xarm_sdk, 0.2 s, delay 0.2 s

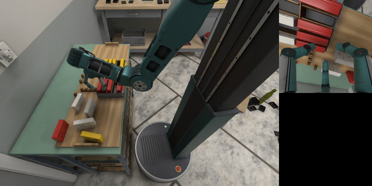R 416 -203 968, 2 0 -100, 37 93 1, 59, tips 0 -38 152, 33 19 153, -33 19 153. Base. Camera 259 310 1505, -9 -61 -78, -99 15 -1
arm.set_servo_cartesian([415.8, -203.2, 968.4, 179.5, 0.9, 158.2])
arm.set_gripper_position(340)
arm.move_thumb(0.0, -38.0, 152.5)
arm.move_index(32.8, 19.0, 152.5)
arm.move_middle(-32.7, 18.9, 152.8)
base.move(0.0, 0.0, 0.0)

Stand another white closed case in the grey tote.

arm.set_servo_cartesian([466.8, -136.7, 960.1, 179.8, 0.4, 186.4])
arm.move_thumb(0.0, -37.8, 152.4)
arm.move_index(32.9, 18.9, 152.7)
arm.move_middle(-32.7, 18.8, 152.9)
